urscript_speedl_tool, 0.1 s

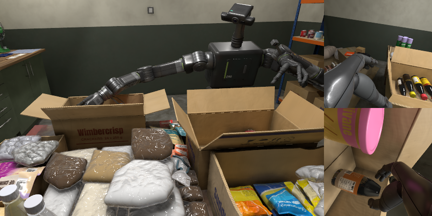R -405 448 892, -87 49 -2, 2 -1 -100, 53, tips 15 13 125, 23 81 125, 6 81 125, -10 41 64, -22 40 58. L 540 298 888, -54 63 -56, -53 27 80, 96, tips 15 12 123, 21 -106 124, 4 -106 125, -13 -107 122, -28 -104 102. Camera 577, -1 42 91, 100 2 0

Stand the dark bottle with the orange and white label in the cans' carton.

speedl(in_tool([-0.113, 0.005, -0.123, 0.00, 0.00, 0.00]), a=5) # right
rq_move(115) # right
set_thumb([0.000, 0.000, 0.000]) # right
set_index([0.000, 0.000, 0.000]) # right
set_middle([0.000, 0.000, 0.000]) # right
set_ring([0.000, 0.000, 0.000]) # right
set_little([0.000, 0.000, 0.000]) # right
speedl(in_tool([0.000, 0.000, 0.000, 0.00, 0.00, 0.00]), a=5) # left
rq_move(0) # left
set_thumb([0.000, 0.000, 0.000]) # left
set_index([0.000, 0.000, 0.000]) # left
set_middle([0.000, 0.000, 0.000]) # left
set_ring([0.000, 0.000, 0.000]) # left
set_little([0.000, 0.000, 0.000]) # left
